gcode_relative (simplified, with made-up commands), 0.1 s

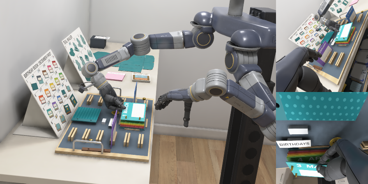R 479 -63 69, -69 69 -20, -12 -39 -91, 0, tips 15 40 123, 17 51 125, 7 45 63, -10 43 56, -22 41 51. L 374 328 206, 14 -22 -97, -54 80 -26, 96, tips 15 12 123, 21 -106 124, 4 -106 125, -13 -107 122, -28 -104 102. Base. Camera 835 1600 763, -23 -91 -34, -97 22 7

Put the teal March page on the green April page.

T1 G91 G1 X0.0 Y0.0 Z0.0 A-1.0 B0.2 C0.0 S0.2
T1 M100 (thumb) -4.0 -13.0 4.0
T1 M100 (index) -2.0 12.0 5.0
